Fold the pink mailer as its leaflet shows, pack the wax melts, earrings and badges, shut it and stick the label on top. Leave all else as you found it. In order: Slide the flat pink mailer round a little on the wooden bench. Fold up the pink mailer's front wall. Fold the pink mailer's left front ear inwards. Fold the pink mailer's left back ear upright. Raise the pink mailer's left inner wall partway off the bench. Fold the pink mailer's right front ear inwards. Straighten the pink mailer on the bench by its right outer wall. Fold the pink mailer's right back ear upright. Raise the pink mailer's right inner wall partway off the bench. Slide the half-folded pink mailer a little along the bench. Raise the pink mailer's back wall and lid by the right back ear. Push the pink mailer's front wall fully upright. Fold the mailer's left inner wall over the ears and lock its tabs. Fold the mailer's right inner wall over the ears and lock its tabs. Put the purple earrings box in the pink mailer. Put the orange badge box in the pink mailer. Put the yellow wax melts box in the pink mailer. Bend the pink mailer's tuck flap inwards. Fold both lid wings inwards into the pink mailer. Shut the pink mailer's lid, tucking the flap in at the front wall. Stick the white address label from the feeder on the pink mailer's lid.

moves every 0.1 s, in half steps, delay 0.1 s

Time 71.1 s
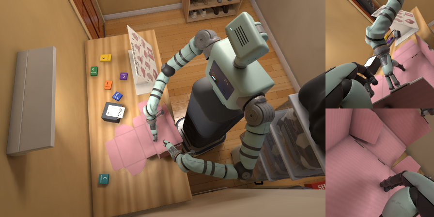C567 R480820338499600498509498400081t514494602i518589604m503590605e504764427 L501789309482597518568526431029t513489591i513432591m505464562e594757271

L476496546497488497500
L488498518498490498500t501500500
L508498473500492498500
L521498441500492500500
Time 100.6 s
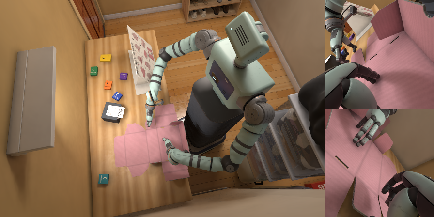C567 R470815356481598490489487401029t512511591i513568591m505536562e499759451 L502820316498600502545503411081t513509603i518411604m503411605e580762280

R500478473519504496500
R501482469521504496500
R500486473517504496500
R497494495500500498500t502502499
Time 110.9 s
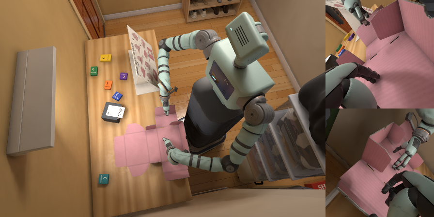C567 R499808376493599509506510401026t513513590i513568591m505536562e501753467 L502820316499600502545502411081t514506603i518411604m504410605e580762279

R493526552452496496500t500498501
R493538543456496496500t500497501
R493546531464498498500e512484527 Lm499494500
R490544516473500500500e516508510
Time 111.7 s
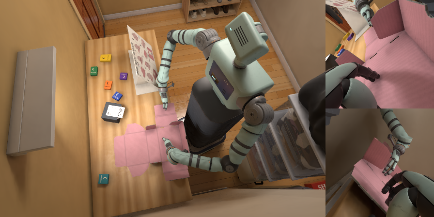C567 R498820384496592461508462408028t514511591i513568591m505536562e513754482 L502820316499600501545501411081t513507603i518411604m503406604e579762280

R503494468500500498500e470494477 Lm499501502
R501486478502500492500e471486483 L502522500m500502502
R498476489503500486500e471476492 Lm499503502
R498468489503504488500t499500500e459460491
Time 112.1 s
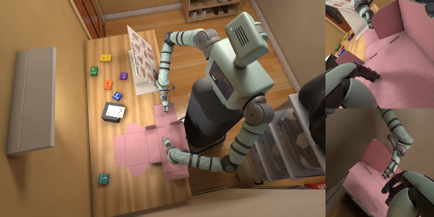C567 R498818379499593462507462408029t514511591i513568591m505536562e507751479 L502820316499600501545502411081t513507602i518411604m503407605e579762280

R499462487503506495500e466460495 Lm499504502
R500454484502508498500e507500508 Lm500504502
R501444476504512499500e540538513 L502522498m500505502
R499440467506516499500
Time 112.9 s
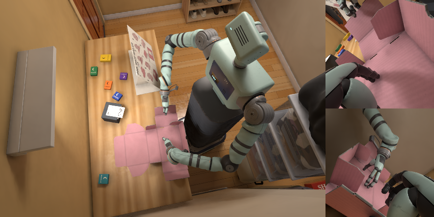C567 R499797367497595469490469406029t513511591i513568591m505536562e511760473 L502820316499600501545502411081t513508602i518411604m503408604e579762280

R504462433507516497500 Lm500508503
R506472434506516499500t500501499
R506482436504514499500 Lm500509503
R505488440504512499500
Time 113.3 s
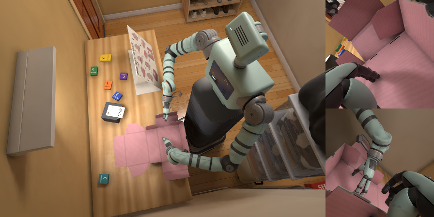C567 R500789353494596474478473406028t513511590i513568591m505536562e510768456 L502820316499600502545502411081t514508602i518411604m503408605e579762280

R504494446504512499500 Lm500510503
R502496464504510499500
R495498511502508500500 Lm500511503
R488500553500508500500t501500500
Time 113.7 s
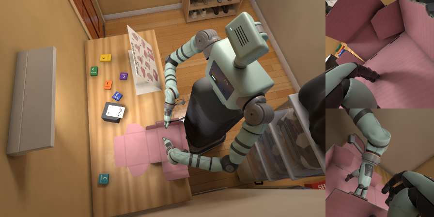C567 R501788344493597478470477407028t513512590i513568591m505536562e511770448 L502820316499600502545502411081t514508602i518411604m504408605e579762280

R485498568498510500500t501499500 Lt499497501m500512503
R486500573498508500500 Lt499497500
R484508581 Lm500513502
R486506581
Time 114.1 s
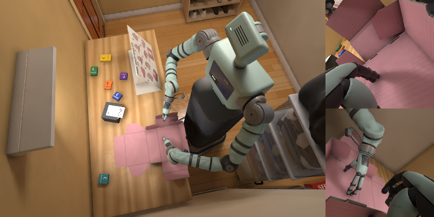C567 R498788360491597477465475410028t513511590i513568591m505536562e514768465 L502820317498600502545502411081t514509602i518411604m503408605e579762280

R490488565e516474567
R491474543e509482541 Lm500514503
R494482519 Lt499497501
L503524495t499497501m500514503
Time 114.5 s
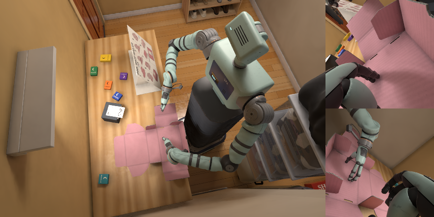C567 R496786373491597477465475410028t513511590i513568591m505536562e517763475 L502820317499600502545502411081t513508602i518411604m503409604e579762280

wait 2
Lm500514503
hold
R497498495
R497498493
hold
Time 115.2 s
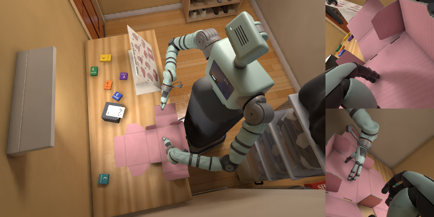C567 R496785373491597477465475410028t513511590i513568591m505536562e516763475 L502820317498600502545502411081t513509602i518411604m503409605e579762280

Lm500515503
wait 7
Lt498496500m500516504
hold
hold
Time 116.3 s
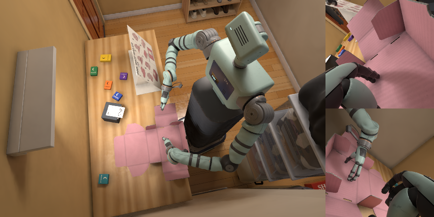C567 R496786373491597477465475410028t513511590i513568591m505536562e516763475 L502820317498600502545503411081t513508602i518411604m504409605e579762280

hold
hold
Lm500517502
hold
hold
Lm500517502
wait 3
L505522495
L505518495m500518502
L503516505
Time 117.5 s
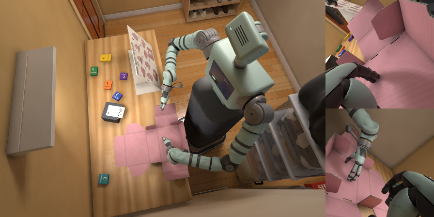C567 R496786373491597477465475410028t513511590i513568591m505536562e516763475 L502820317498600502545503411081t513508602i518411604m503410605e579762280

L501514525495498495500
L500514537
L501514543495498495500t500502501m502508502
L502514546t501504501m502500502
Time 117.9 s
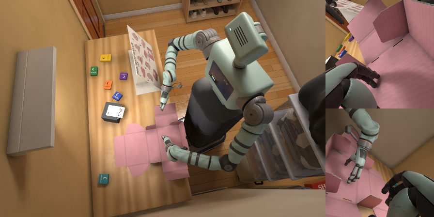C567 R496786372491597477465476410028t513511590i513568591m505536562e516763475 L501820321498600502546503412075t512505602i518411604m502425605e578763281

L504512548497498497500t501504501m502493502
L501510549m502486503
L499508551t501501500m502481503
L500508539497500495500m502477503
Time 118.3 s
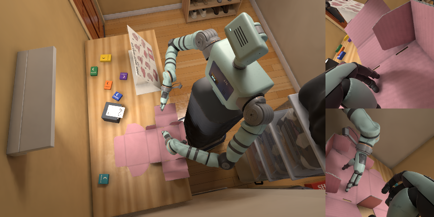C567 R496786372491597477465476410028t513511590i513568591m505536562e516763475 L500820331499600501548502413074t512511603i518411604m503436604e576765284

Lt501500500m502473502
L503510507498500498500m501471500
Lm501470498
Lm500469495
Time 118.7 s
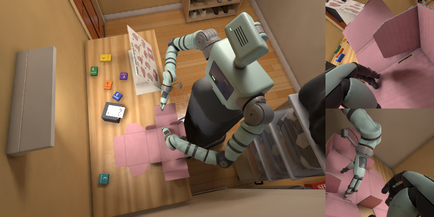C567 R496786372491597477465476410028t513511590i513568591m505536562e516763475 L500820335499600501549501413081t513511603i518411604m505421606e575765286

Lm500474494
Lm499486496
Lm499507503
Lm499514504
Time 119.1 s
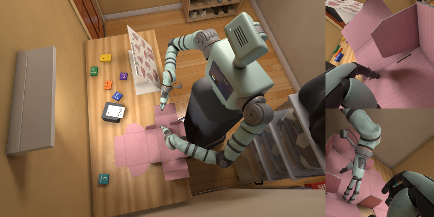C567 R496786372492597477465476410028t513511590i513568591m505536562e516763475 L500821336500600500549500413081t513512603i518411604m504393601e575765286

Lt499497501m499517504
Lm499514503
L502504498m499513503
L504488493498488500500t500496501m500513502
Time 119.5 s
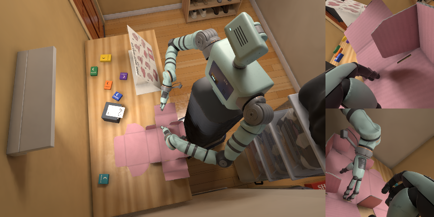C567 R496786372491597477465476410028t513511590i513568591m505536562e516763475 L500821336500600501549501413081t513512603i517412604m504404604e575765287

L506470483498470500500i501498499m500513502
L513468470500450500500t500499501i501499500m500506501
L518482457500436500500t500501500m500497500
L519490449500430500500m500495499e567526504
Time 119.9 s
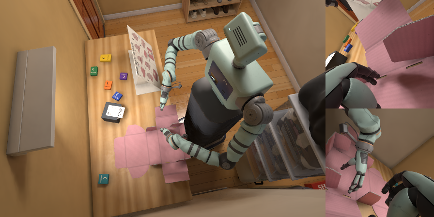C567 R495786372492597477465476410028t513511590i513568591m505536562e516763475 L501816331500600500571500430081t513509604i518410604m503416606e584766282

L519494449500426500500t500501499m500495499
L519496449498426500500t500501500i499501500
L517498449498426500500
L516508454500432500500
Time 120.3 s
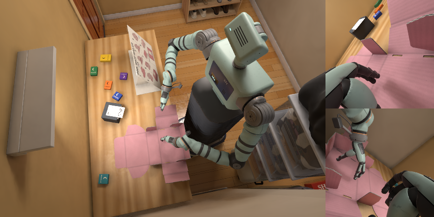C567 R496786372491597477465476410028t513511590i513568591m505536562e516763475 L505815319500600500598500478081t513510603i518411604m503411605e597773288

L512520462498442500500
L509524477498462500500
L506522493
L502512498
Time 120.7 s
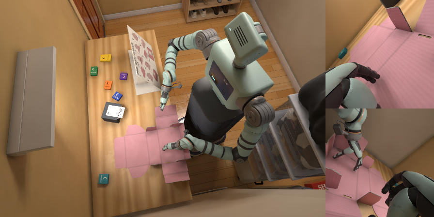C567 R496786372492597477465476410028t513511590i513568591m505536562e516763475 L507819313500600501599499513081t513511603i517411604m503410605e601777294

L502504500
hold
Lm500500501
hold
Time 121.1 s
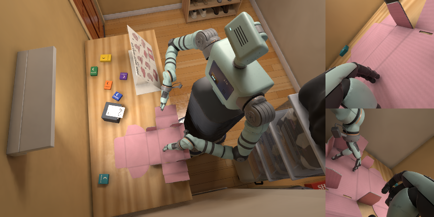C567 R496786372491597477465476410028t513511590i513568591m505536562e516763475 L507820312499600500599501514081t513511603i517411604m503410605e601778295

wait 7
L502504500500500498500
L502506500
hold
L500506500
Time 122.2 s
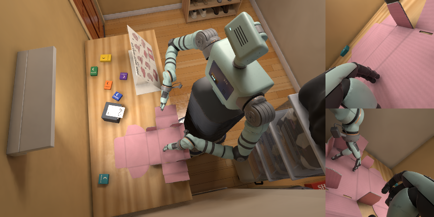C567 R496786372491597477465476410028t513511590i513568591m505536562e516763475 L507820313499600500599501515081t513511603i517411604m504410605e602778295

L500508500
hold
L500508508m500500501
L498508526
L497508542501500496500
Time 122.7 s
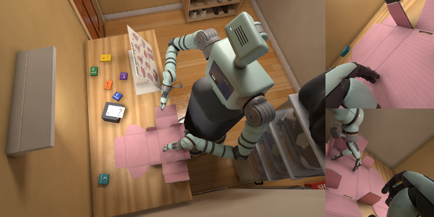C567 R496786372491597477465476410028t513511590i513568591m505536562e516763475 L507820314498600499599502515081t512511603i517411604m502409605e601779297

L498508549501498496500t501500500
L499508551m503504501
L499508551503500495500
L499508549503500495500m504506502
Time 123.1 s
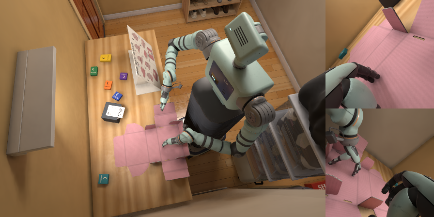C567 R496786372491597477465476410028t513511590i513568591m505536562e516763475 L506820323498600499599502517081t511511603i517411604m501406604e599782304

L499508549501500496500t502499500m504507502
L499508541501500496500t503499500m504508502
L501508523m504509502
Lm503510503
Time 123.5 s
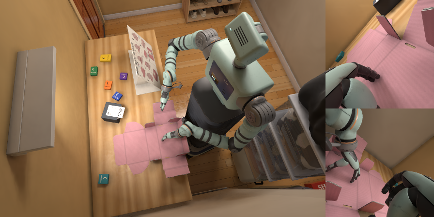C567 R496786372491597477465476410028t513511590i513568591m505536562e516763475 L505820331498600499598502519081t512511603i517411604m503406604e598783309

Lt502498501m503511503
hold
Lm503512502
Lt501497500
Lm502513502
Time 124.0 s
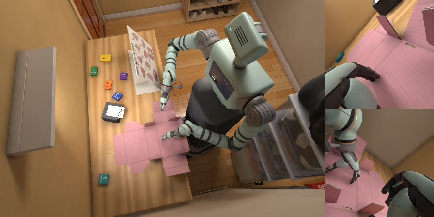C567 R496786372491597477465476410028t513511590i513568591m505536562e516763475 L505820332498600499598502519081t514511603i517411604m504407605e598783310

Lt500496501
Lt500496501m502513502
Lt500495501
Lt499494501m501513502
hold
Lm501512503
Lt499497500
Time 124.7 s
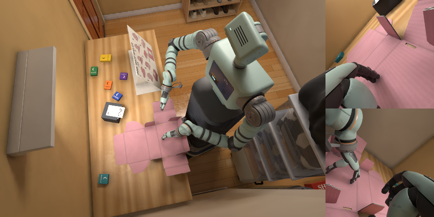C567 R496786372491597477465476410028t513511590i513568591m505536562e516763475 L505820332498600499598502519081t514507603i517411604m504412605e598783310

Lt499499500
Lm500508502
Lm500507502
Lm500506502
Lm500505501
L504514501
L502516500m500504501
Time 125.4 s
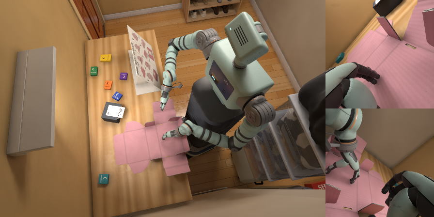C567 R496786372491597477465476410028t513511590i513568591m505536562e516763475 L505820332497600499598503518080t513506603i517411604m504414606e598783310

L504518501m500503501
L504520501
Lt501500500m500502502
Lm500501502
L503522507
L502522521m500500502
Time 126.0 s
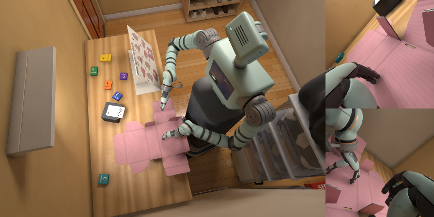C567 R496786372491597477465475410028t513511590i513568591m505536562e516763475 L505820332498600499598502518080t512505603i517411604m504413605e598783310

L501522535t503501500
L499520543m502500501
L498520547t508501500m505502501
L498520547t509500500
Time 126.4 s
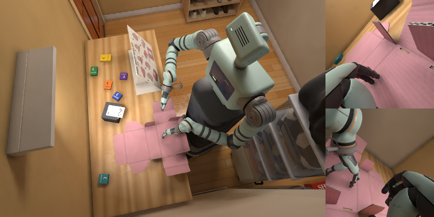C567 R496786372491597477465476410028t513511590i513568591m505536562e516763475 L505820338498600499598502519081t507506603i517411604m499407605e596784316

L499518541t511500501m506507502
L502518527t512499501m507508502
Lt512499501m507510503
Lm506511503
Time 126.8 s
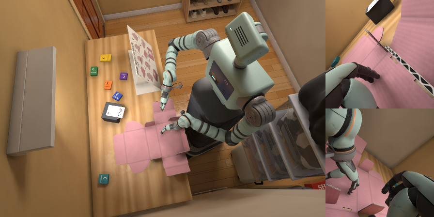C567 R496786372491597477465476410028t513511590i513568591m505536562e516763475 L505820344498600499598502519081t513509602i517411604m502406604e596785319

L503518503
Lm504512502
L503520505m504513502
Lt505497500m503514502
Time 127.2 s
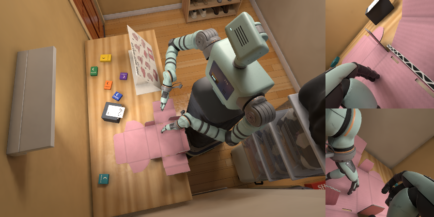C567 R496786372491597477465476410028t513511590i513568591m505536562e516763475 L504820344498600499598502518081t515510603i517411604m504406604e596785319

Lm503514503
Lt504497500m503515503
hold
Lt503497501m502517503
hold
Lt502496501m502518503
Lm502518503
Lm502519503
Lm502519503
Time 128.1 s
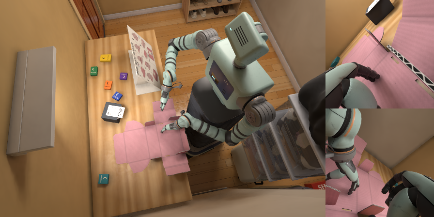C567 R496786372491597477465476410028t513511590i513568591m505536562e516763475 L504820344498600499598502519081t514510602i517411604m504408604e596785319

Lt502496500m502518503
R498498500 Lm502517503
Lt501497501
hold
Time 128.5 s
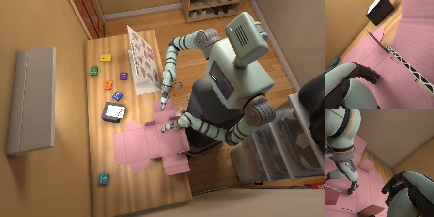C567 R496785372491597477465476410028t513511590i513568591m505536562e516763475 L504820344497600499598503518081t515508602i517411604m504415605e596785319

Lm501510502
L502514498502508492500t500498500m500507502e492496480
L503496497502524492500m500505503e486490454
L499482485502542492500m500504502
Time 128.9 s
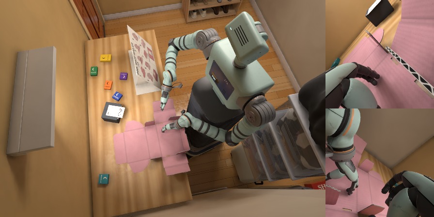C567 R496786373491597477465476410028t513511590i513568591m505536562e516763475 L505820344497600499599503514080t515507603i517411604m504418606e595784314

L492480472501560494500t498503501m500500501
L490484461503572497500t498504500m499492498
L491490455503576497500t499503500m499490497
L490490453500576498500m499492498
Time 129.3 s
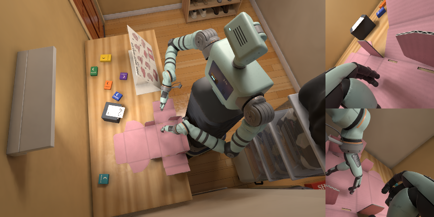C567 R495786372492597477465476410028t513511590i513568591m505536562e516763475 L503817338500600499595500468081t513509603i517411604m504417607e588774292

L488490454502576500500t500501500
L489494459502572500500
L490506463502564498500e458462478
L493514476502548498500e467484501
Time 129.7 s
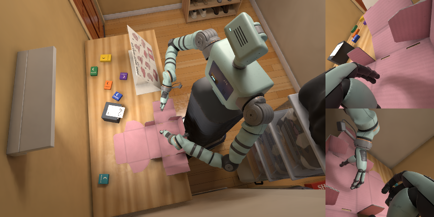C567 R496786372491597477465476410028t513511590i513568591m505536562e516763475 L500816329500600499569500427081t513511603i517411604m503411606e580763280

L498516491502524500500
L502514498
hold
Lm500499500
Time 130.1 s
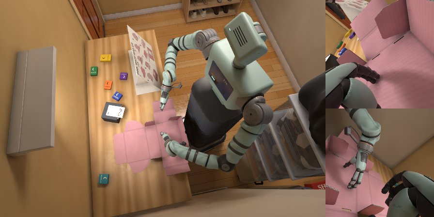C567 R496786372492597477465476410028t513511590i513568591m505536562e516763475 L499820326500600501551501414081t513511603i517411604m503411605e576761281

L502502500
hold
hold
L502502500m501499500
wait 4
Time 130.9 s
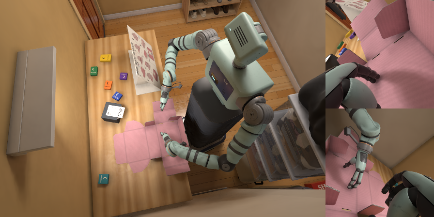C567 R496786372491597477465476410028t513511590i513568591m505536562e516763475 L499820326500600501551501414081t513511603i517411604m504410605e576761281

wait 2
L502506500
L502512500
L504516501
L503518503
L502518502m499500501
